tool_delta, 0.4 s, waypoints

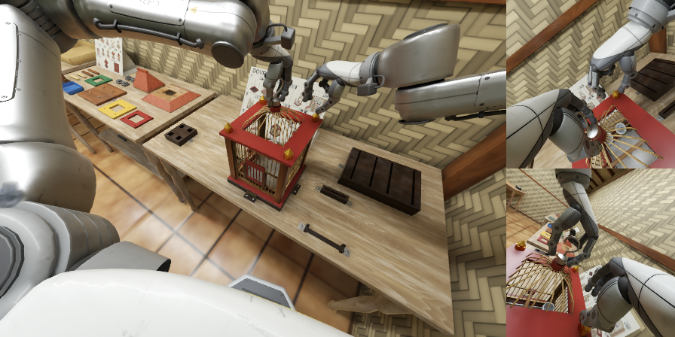R 174 252 457, -18 94 29, -50 -34 80, 33, tips 14 26 134, 26 75 135, 7 75 135, -11 44 71. L 62 235 448, 0 100 -1, -60 -1 -80, 30, tips 15 -27 134, 26 -74 135, 7 -74 135, -11 -43 71. Base. Camera 585, 0 77 64, 100 0 0

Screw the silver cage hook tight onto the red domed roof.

R499499500500500500501t500500500i500501500m500501500r500500500 L502499499502499441501t500500500i500499500m500500500r500500499 B500500500
